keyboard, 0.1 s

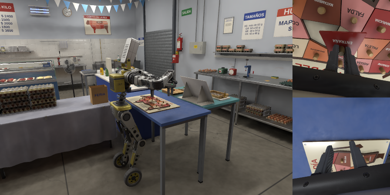R 219 454 1668, 0 100 0, -77 0 -64, 34. L 54 546 1978, -1 100 0, -52 0 86, 12. Base. Camera 629, -1 27 96, 100 2 0

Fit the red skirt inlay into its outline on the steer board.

L> d9 f5 s13 e2 x12
